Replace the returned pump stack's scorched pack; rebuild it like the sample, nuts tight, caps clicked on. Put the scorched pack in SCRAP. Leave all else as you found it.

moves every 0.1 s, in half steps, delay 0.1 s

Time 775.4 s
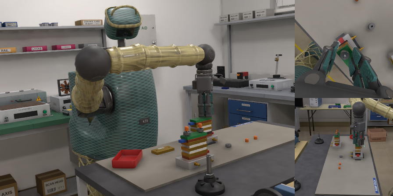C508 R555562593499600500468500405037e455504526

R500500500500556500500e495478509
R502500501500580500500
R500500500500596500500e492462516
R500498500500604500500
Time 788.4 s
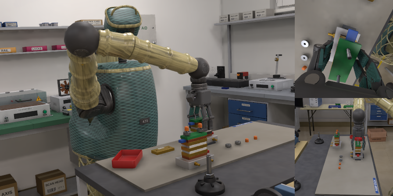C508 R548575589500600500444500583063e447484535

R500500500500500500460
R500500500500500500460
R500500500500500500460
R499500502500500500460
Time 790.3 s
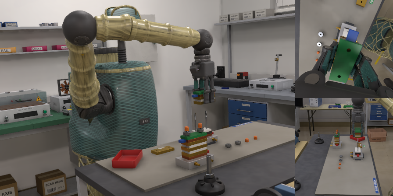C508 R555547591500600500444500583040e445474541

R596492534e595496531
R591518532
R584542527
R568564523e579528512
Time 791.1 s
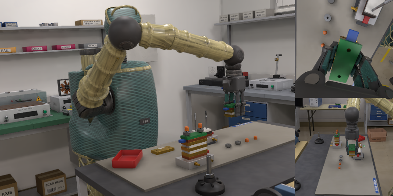C508 R587568601500600500444500583040e481480549

R505576504e529530496
R499554502e517522495
R497534501
R498512499
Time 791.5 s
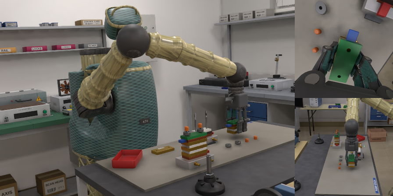C508 R588584602500600500444500583040e487488548

hold
hold
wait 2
R499500502
R499506502
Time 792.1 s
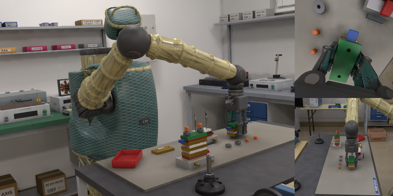C508 R588585602500600500444500583040e488488548

R500510500
R498508499
hold
R499494502
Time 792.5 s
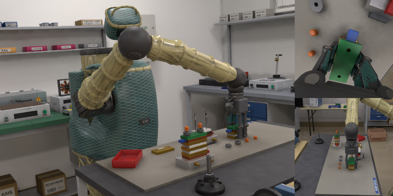C508 R588589602500600500444500583040e489490548

hold
hold
R499500502500500500524
hold
hold
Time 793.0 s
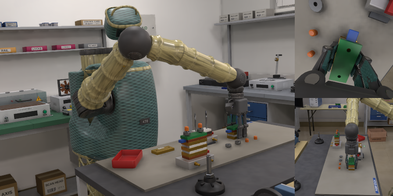C508 R588589602500600500444500583041e489489548

R500502500
hold
hold
hold
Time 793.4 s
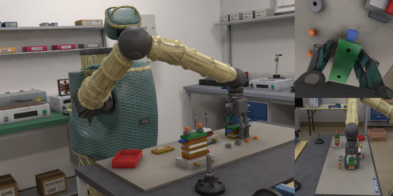C508 R588589602500600500444500583064e489489548

R500482500
R500464500e489488500
R500448500e487484501
R498438499e483476506
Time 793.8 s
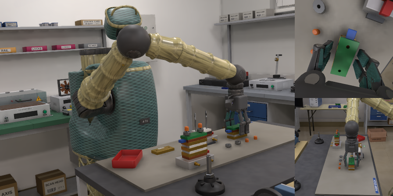C508 R588584602500600500444500583064e488488548

R491424497e472468507
R479414494e461464502
R460416487e445464494
R443424481e430468489
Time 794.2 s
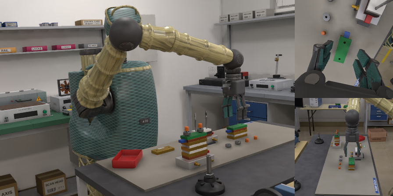C508 R585567601501600500444500583064e481481549

R428436475e417474482
R418448474e412480478
R410462471e407486476
R409474468e404492477
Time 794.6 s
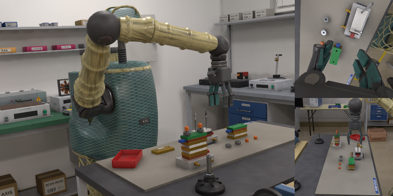C508 R568554595501600500444500583064e464475545

R413490470e410502477
R422504475e423508478
R447526482e453514483
R474546490e484516486
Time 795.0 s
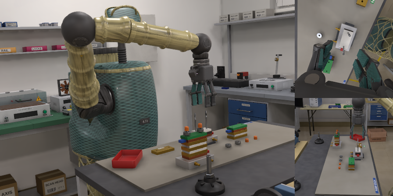C508 R551552589501600500444500583064e444475540

R493562497e507520486
R498568499e518522487
R499570502e519524488
R500568500e519524488
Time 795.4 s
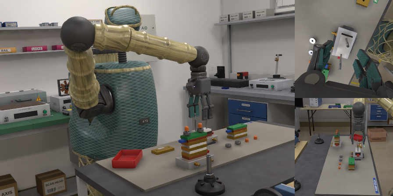C508 R549566589500600500444500583064e443479537

R500556500e517520489
R499542502e514514492
R500522500e508508496
hold
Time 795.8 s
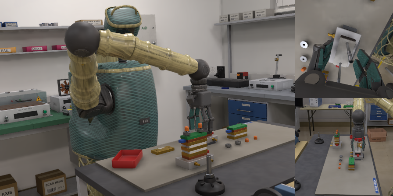C508 R548577589500600500444500583064e447484535

hold
hold
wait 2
R499500502500500500460
R499500502500500500460
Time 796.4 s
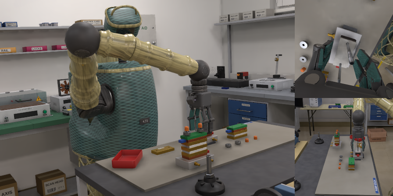C508 R549577589500600500444500583064e447484535

R500500500500500500460
R500500500500500500461
hold
hold
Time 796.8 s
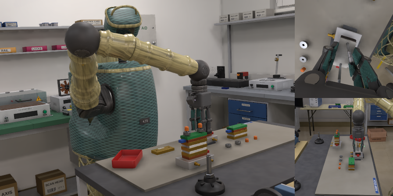C508 R549577589500600500444500583038e447484535

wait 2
R502480501
R502460501
R499442502e484482509
R500434500e481482510
